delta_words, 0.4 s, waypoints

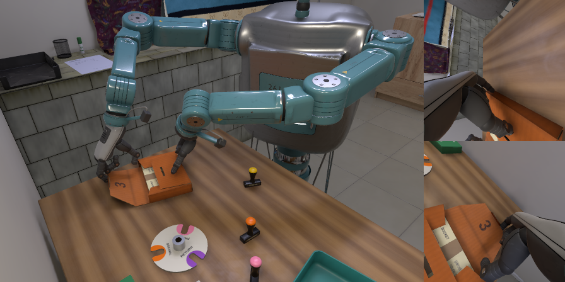R -257 492 642, 23 96 14, -73 27 -64, 40, tips 16 9 115, 15 85 117, 6 44 74. L -111 487 674, -45 88 -14, -5 -18 -98, 54, tips 15 0 124, 15 -94 126, 6 -44 74. Base. Camera 1339, -1 53 85, 100 3 0

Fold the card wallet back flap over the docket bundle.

R right 25 up 40 away 13 ccw 7 tipright 2 open 2t499499503i500500502m500500500 L left 1 down 7 near 1 tipaway 1 close 15t506492501i499503500m500500500 B500500500
